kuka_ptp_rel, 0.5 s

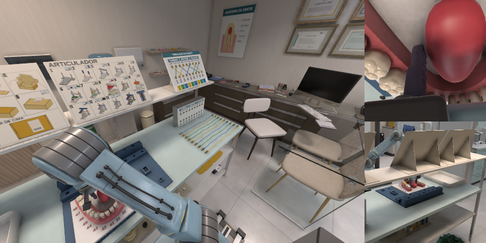R joints -38 40 -15 105 4 44 4, 509 233 61, -1 -1 -100, -2 -100 1, 60. Torso joints 510. Base. Camera 5 124 697, 61 -57 -56, -68 -73 0

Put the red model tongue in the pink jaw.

PTP_REL {A1 -6.70, A2 -8.63, A3 -0.88, A4 0.77, A5 -5.22, A6 11.85, A7 3.66}
GRIP(62.7)
